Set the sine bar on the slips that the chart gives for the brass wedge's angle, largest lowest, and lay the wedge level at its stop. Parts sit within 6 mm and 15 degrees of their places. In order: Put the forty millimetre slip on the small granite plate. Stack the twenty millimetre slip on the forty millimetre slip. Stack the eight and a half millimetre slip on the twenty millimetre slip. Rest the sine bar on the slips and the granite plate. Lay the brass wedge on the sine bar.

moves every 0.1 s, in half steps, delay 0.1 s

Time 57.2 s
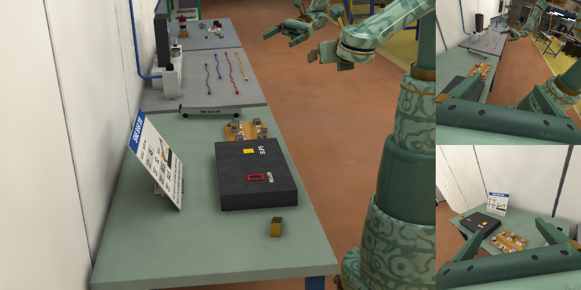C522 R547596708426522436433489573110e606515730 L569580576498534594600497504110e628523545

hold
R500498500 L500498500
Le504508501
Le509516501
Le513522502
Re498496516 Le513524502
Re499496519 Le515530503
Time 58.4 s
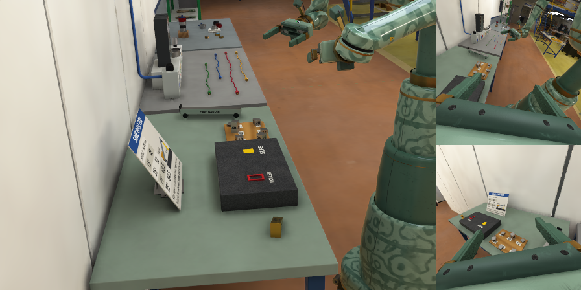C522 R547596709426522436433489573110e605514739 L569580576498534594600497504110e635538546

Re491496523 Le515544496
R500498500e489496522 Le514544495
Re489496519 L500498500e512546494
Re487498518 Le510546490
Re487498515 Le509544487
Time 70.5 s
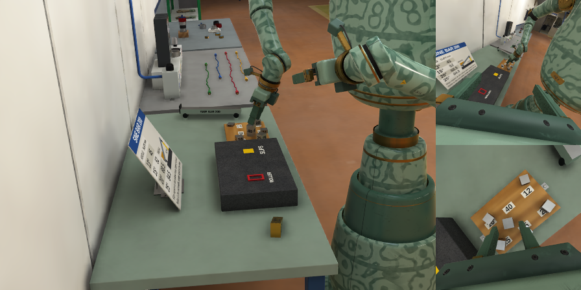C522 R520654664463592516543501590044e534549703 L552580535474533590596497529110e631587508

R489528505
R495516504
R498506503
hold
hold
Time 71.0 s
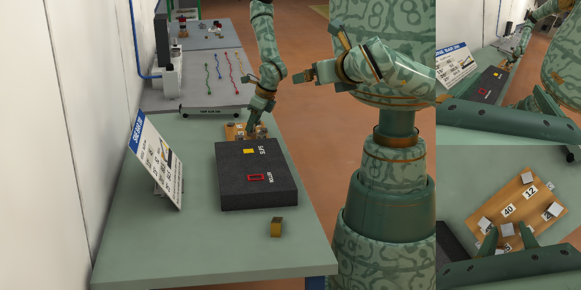C522 R518660665464592516542501591044e535554702 L552580535474533590596497529110e631587508

hold
R500500500499500502473
hold
R501500498500500500500
hold
R500494500
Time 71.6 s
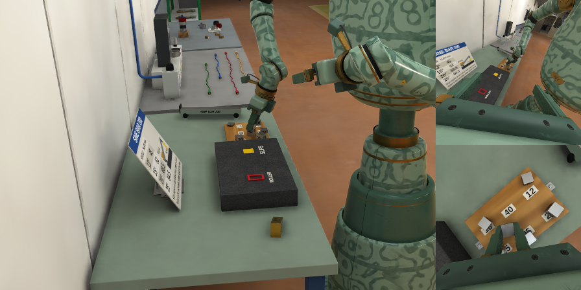C522 R518660665463592516542501591023e535554702 L552580535474533590596497529110e631587508

R500486500
R498468499500500500490
R498448496
R485438484
R461442462
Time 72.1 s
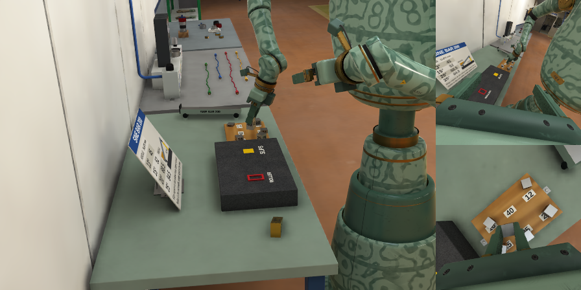C522 R517650663463592516542501591023e531546703 L553580535474533590596497529110e631587508

R450456436500498500500
R457474417500496500500
R475486405500490500500
R492488403499480502500
R503488401499472502500
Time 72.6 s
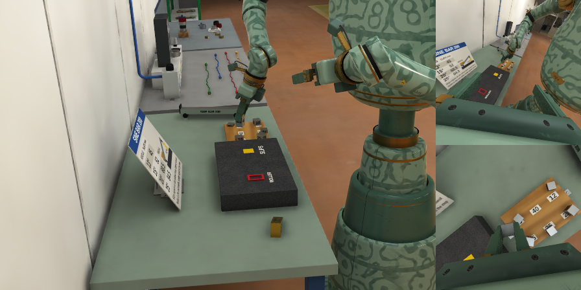C522 R508643642462592513535501594023e530557697 L552580535474534590596497529110e631587508

R509488400499464502500
R513490401500462500500
R515494402500462500500
R516502410498466499500
R513510425497474500500
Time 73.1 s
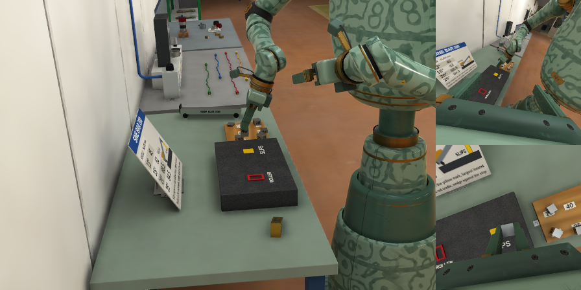C522 R511642616460592501503500600023e531572685 L552580535474534590596497529110e631587508

R510516448499484502500
R505520476
R504514495
R502506501
hold
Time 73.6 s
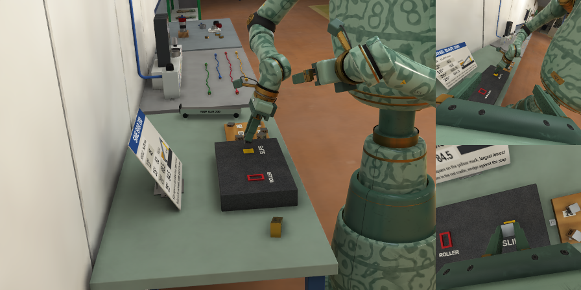C522 R513646609459591498496500600023e532577680 L552580535474534590596497529110e631587508

hold
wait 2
R500502500
R500508500
R500512500
R500512500
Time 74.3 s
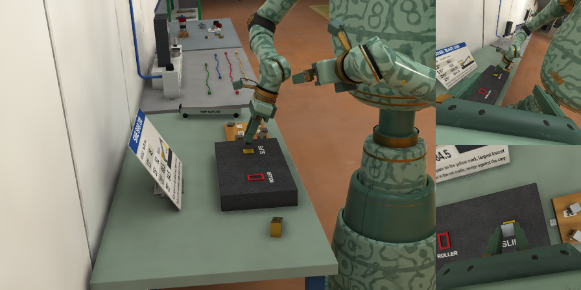C522 R512648609459591498496500600023e533577679 L552580535474533590596497529110e631587508

R502510501
R502506501
hold
hold
hold
R500500500500500500521
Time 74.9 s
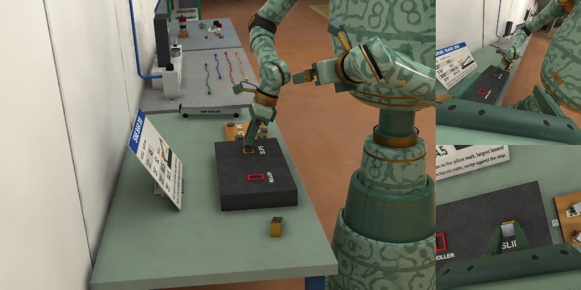C522 R512650609459591498496501600023e533577679 L552580535474533590596497529110e631587508

hold
hold
R502496501
R504490501
R510482500
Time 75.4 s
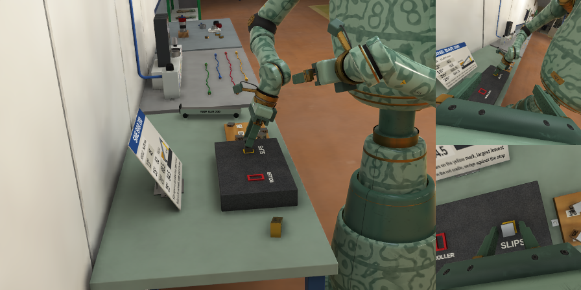C522 R513649609459591498496501600044e533577679 L552580535474533590596497529110e631587508

R519464504
R525448516
R523454544
R511470573500498500500
R479486584
